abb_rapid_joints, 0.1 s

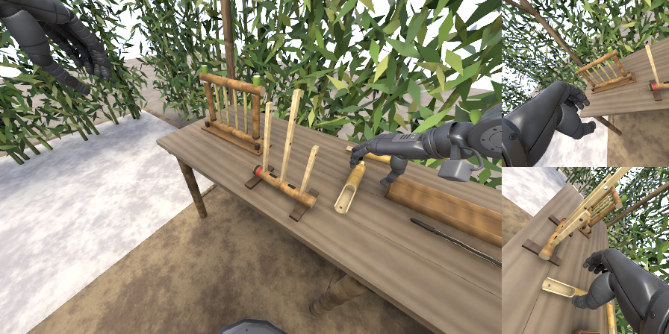R joints 94 73 -66 114 89 -66 -5, 500 -284 181, 18 -7 -98, 72 69 8, 63, tips 15 8 125, 21 86 126, 4 86 126, -12 86 122, -27 89 109. L joints 133 65 -71 106 90 -90 33, 462 298 413, 25 -4 -97, -95 17 -26, 35, tips 15 -22 125, 21 -71 125, 4 -72 125, -13 -72 121, -28 -74 110. Torso joints 183. Base. Camera 163 5 491, 74 5 -67, 6 -100 -1
T_ROB_R: MoveAbsJ [94.5,72.7,-66.5,113.8,89.1,-65.6,-4.6], vmax, fine, tool0;
T_ROB_R: g_MoveTo 63.3;
T_ROB_R: Set_thumb [15.3,7.6,124.8];
T_ROB_R: Set_index [20.9,85.8,125.8];
T_ROB_R: Set_middle [3.5,86.0,125.6];
T_ROB_R: Set_ring [-12.4,86.3,121.9];
T_ROB_R: Set_little [-27.5,88.9,109.3];
T_ROB_L: MoveAbsJ [133.4,65.3,-70.6,105.6,90.1,-90.3,32.6], vmax, fine, tool0;
T_ROB_L: g_MoveTo 34.7;
T_ROB_L: Set_thumb [15.1,-21.7,124.7];
T_ROB_L: Set_index [21.1,-71.1,125.4];
T_ROB_L: Set_middle [3.7,-71.7,124.9];
T_ROB_L: Set_ring [-12.6,-71.7,121.3];
T_ROB_L: Set_little [-27.5,-73.7,109.5];
Set_torso [182.8];
Set_base [0.0,0.0,0.0];

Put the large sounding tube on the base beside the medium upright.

T_ROB_R: MoveAbsJ [88.5,71.0,-68.8,111.8,88.1,-61.4,-13.9], vmax, fine, tool0;
T_ROB_R: Set_thumb [15.4,8.0,124.8];
T_ROB_R: Set_index [20.9,86.0,125.8];
T_ROB_R: Set_middle [3.6,85.7,125.6];
T_ROB_R: Set_ring [-12.4,86.0,121.9];
T_ROB_R: Set_little [-27.5,88.7,109.3];
T_ROB_L: g_MoveTo 34.9;
T_ROB_L: Set_thumb [15.2,-21.6,124.4];
T_ROB_L: Set_ring [-12.6,-71.3,122.0];
T_ROB_L: Set_little [-27.6,-73.9,109.5];
Set_base [-0.1,-0.2,0.0];
